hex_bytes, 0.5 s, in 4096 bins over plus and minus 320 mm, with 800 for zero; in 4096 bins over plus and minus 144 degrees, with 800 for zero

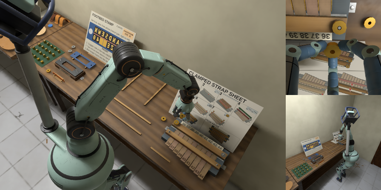R 216 1017 649, 0 100 1, -38 0 93, 23, tips 0 -21 146, 17 8 146, -17 9 146. Base. Camera 1954, 0 79 61, 100 0 0

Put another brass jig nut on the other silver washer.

6C14ED81E80280364AEFD800800800800800800800800800800800800
